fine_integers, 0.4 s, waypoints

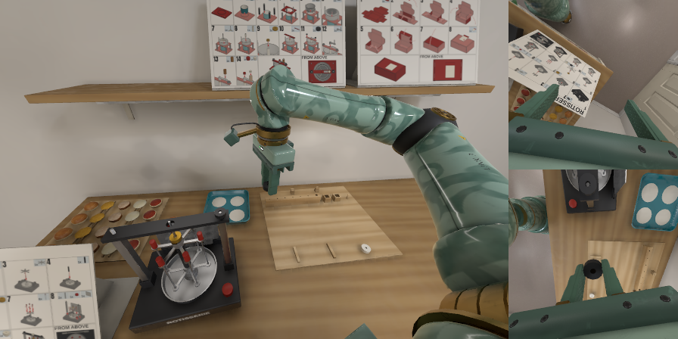R 388 -215 1279, 0 1 -100, 100 -6 0, 28. L 447 594 1357, 0 1 -100, -1 100 1, 110. Base. Head -25 34. Camera 104 -45 1544, 76 -35 -55, -42 -91 -1
38769,-21463,127854,-22807,-21536,-169,2778,44698,59358,135674,-120,31400,170,11000,0,0,0,-4314,5851

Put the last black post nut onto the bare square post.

39029,-20786,127873,-22967,-21461,40,1794,44976,60132,135190,-14,31417,-5,11000,2559,7143,27,-4319,5855
